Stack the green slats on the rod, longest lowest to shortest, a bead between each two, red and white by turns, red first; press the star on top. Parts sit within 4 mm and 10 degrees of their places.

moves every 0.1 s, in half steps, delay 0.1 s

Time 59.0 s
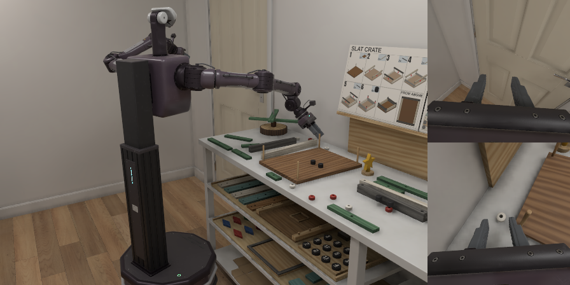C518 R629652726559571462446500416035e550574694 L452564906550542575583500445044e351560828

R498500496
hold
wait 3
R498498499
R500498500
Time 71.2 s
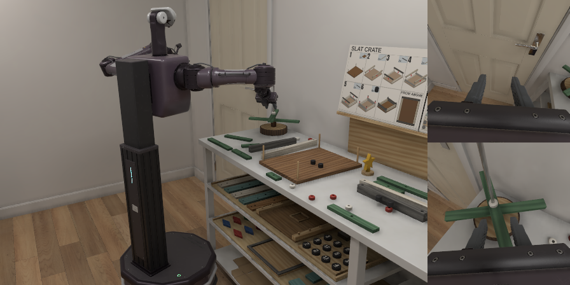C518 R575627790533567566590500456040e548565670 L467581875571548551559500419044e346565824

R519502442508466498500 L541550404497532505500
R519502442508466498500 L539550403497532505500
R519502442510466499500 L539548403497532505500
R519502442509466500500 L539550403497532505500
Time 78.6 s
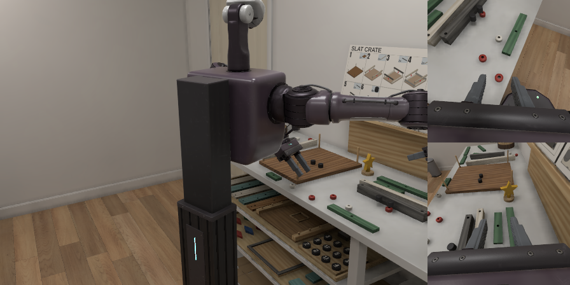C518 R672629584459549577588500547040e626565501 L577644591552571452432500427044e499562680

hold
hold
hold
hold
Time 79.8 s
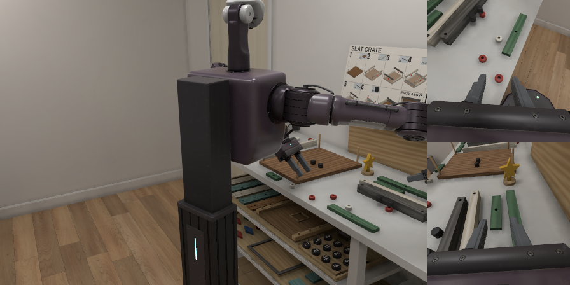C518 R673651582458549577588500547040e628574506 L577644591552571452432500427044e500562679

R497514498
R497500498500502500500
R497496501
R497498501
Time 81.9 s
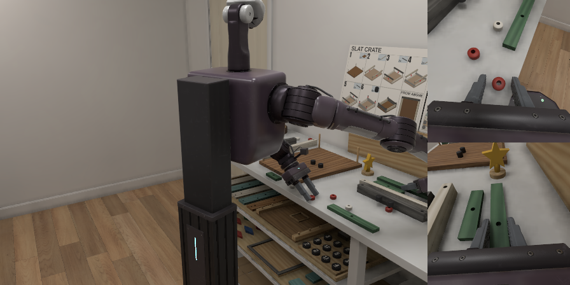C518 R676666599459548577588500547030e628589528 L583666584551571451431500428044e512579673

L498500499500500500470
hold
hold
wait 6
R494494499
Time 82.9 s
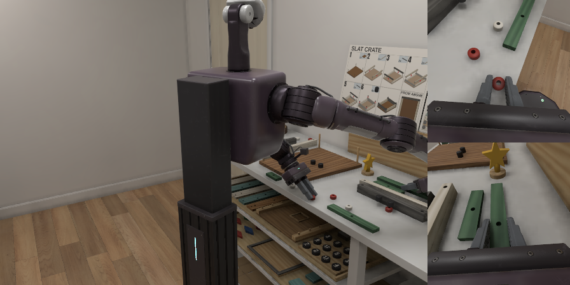C518 R676666599459548577588500547029e628589528 L583666583551571451431500428021e512579673

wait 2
R496496500
hold
R496494500 L497496501
R496482500 L497484501
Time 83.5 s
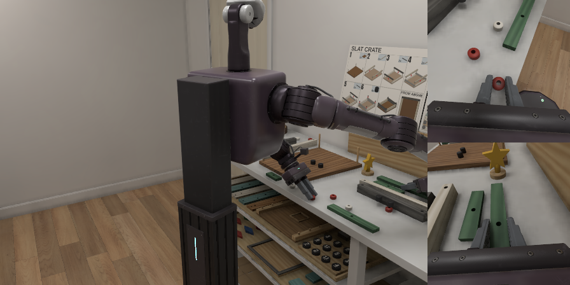C518 R676665599459548577588500547029e628589527 L583666583551571451431500428021e512579673

R493468496 L497468501e500476504
R478456485 L497442505e496458507
R460450473 L498422515e481446517
R443442467500504500500 L495420541e460442521
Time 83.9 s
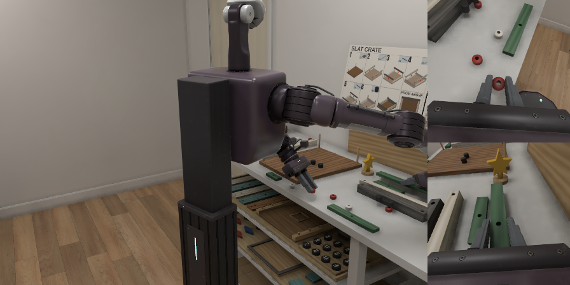C518 R673659597459548577588500547029e629583520 L583656585551571451431500428021e511573674

R431438472500506500500 L495430570
R431430500500512500500 L494440588
R437424531500520500500 L493448597
R441420547500524500500 L497452599498498499500
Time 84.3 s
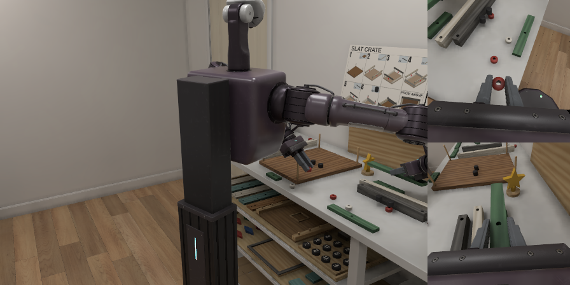C518 R659645594466549580592500539029e625574497 L582642600551571451431500428021e498561680

R445420549500524500500 L498452598500494500500e432466507
R445418549502524501500 L496450597500490500500e435468502
R447418548502526501500 L497450595500488500500
R452416553500526500500 L496450597500482500500
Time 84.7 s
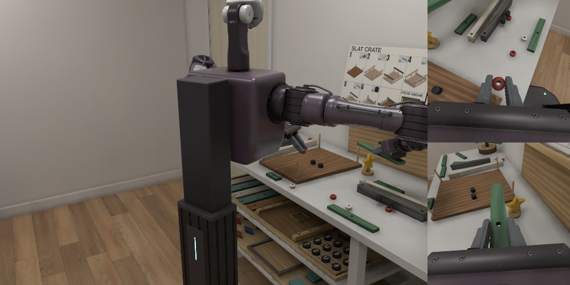C518 R648627605482549585598500521029e618570485 L582631622554571454435500424021e481554682

R456418558500526500500 L497450599500478500500
R462418559501524498500 L497450602500476500500
R467418562501524498500 L498450600500472500500
R472418565500526500500 L498452600502470501500
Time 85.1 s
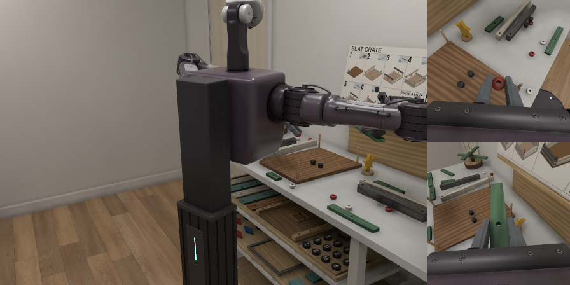C518 R639610618499549587600499502029e617568483 L581620644561570463449499414021e467551681

R479420566500526500500 L497452599502470501500
R486420570500526500500 L497450599501470498500e475486491
R489420572500526500500 L497450599501472498500
R492420571501526498500 L497448602500472500500
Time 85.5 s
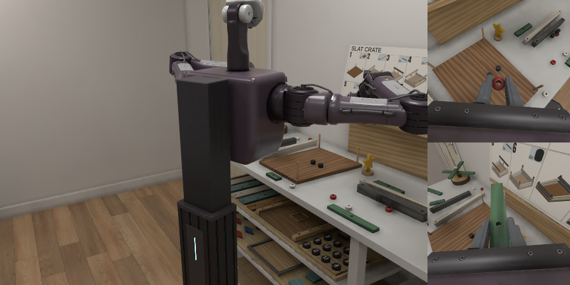C518 R635592633516549586598500482029e625566496 L581609667568570478470500405021e459549678

R492420571501526498500 L496450601500470500500
R494424568500524500500e519456609 L497450599502470501500
R494432559500522500500 L495448598502470501500
R495448541500516500500 L495448598500470500500
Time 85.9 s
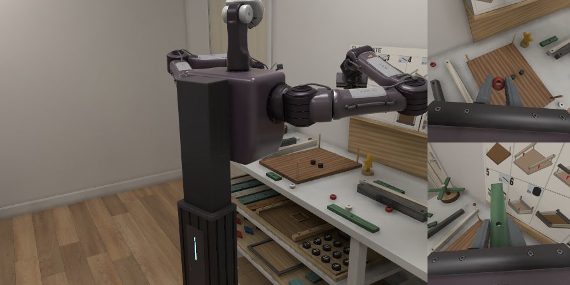C518 R634576649532549581593500464029e631559518 L581598689570571494491500400021e457547677

R495466525500510500500 L495448598501470498500
R500484509 L498448598503470499500e524472498
L496450597502470501500e532472500
L496448597502470501500e538476501
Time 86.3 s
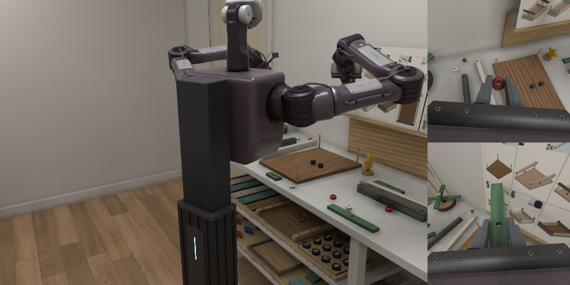C518 R633570654537549579591500458029e631554530 L579587712570570510514500401021e459543677

L496450597500470500500e544476500
L495452594500472500500
L494456584502474501500
L496468560503480499500
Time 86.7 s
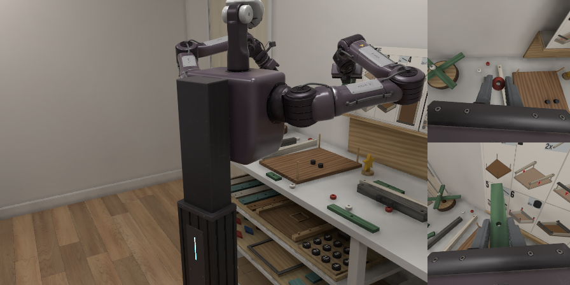C518 R634570654537549579591500458029e631554530 L578577733566571524535499406021e467538676

L496480535503488499500
L497490514
hold
L499498497500500500500
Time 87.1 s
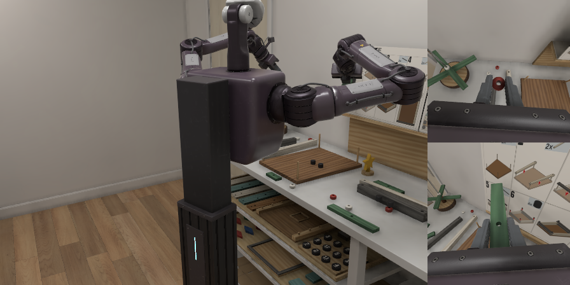C518 R634570654537549579591500458029e631554530 L578573741564570530542500409021e472536676

hold
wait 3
R500498496 L498498495
R501500494 L499496493
L499496493
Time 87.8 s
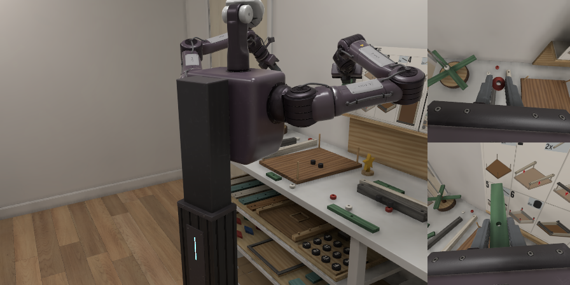C518 R634570654537549579591500458029e631554530 L578574741564571530542500409021e472536676

hold
hold
hold
B502504501
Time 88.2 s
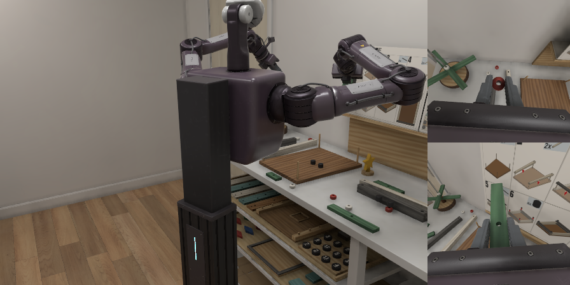C518 R634570653537549579591500458029e631554529 L578573740564571530542500409021e472536676

B505513504
B509525507
B514536509
B517545512
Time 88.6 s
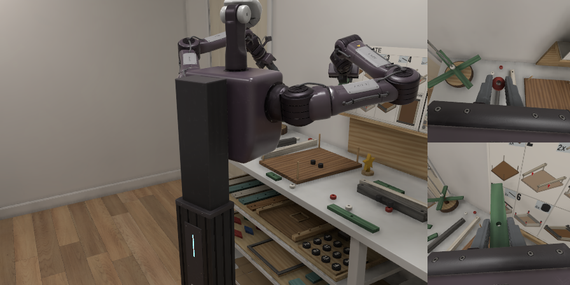C518 R630570661535549580591500459029e629554536 L573573747564571531543501410021e468536681

B520551514
R497498501501502498500 B521555515
B521556515
B520554514
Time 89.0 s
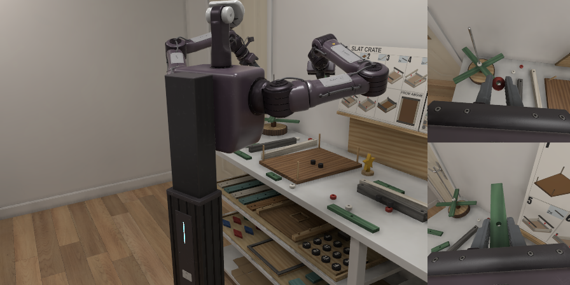C518 R615570691533548581593499463029e620554563 L554574774563571533547500412021e453536701

B519550513
B516543511
B513534509
B509523507
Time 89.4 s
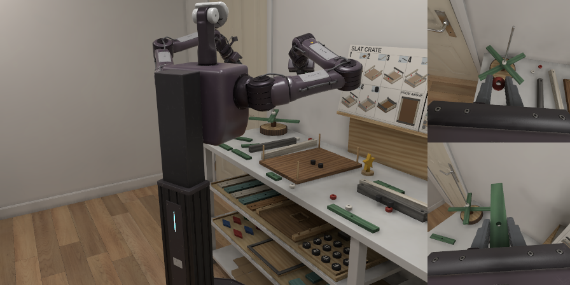C518 R600570715530549582594499466029e610554588 L535574796561571535550500414021e437536720

B505511504
B503506502
B506512503
B512523506
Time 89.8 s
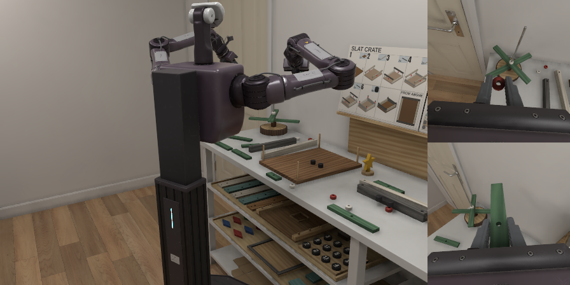C518 R597570720529548583594500467029e606554596 L532573801561570537551500414021e432536726

B518535509
B522544512
B525551514
R497496498500500500500 B527555515
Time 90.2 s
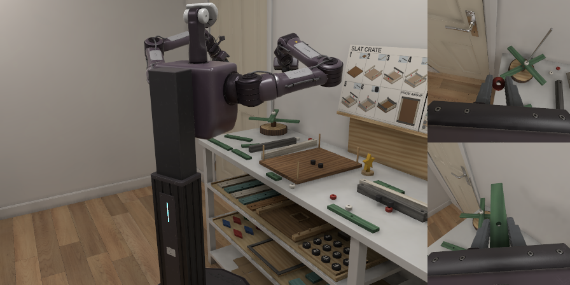C518 R585571742526549583595499470029e600554615 L518574820560571538554500416021e423536739

B528555515
B526552514
B524547513
B521541511
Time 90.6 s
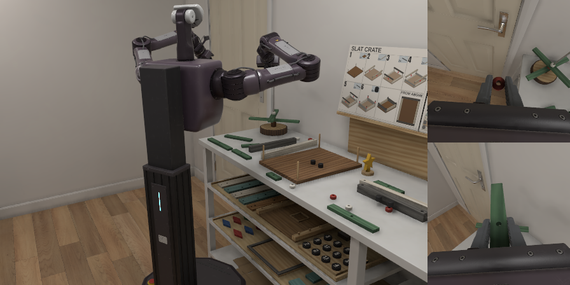C518 R568570771522549584597500475029e589554644 L497574846558571541558500418021e406536761

B516531509
B510520506
B504509502
hold
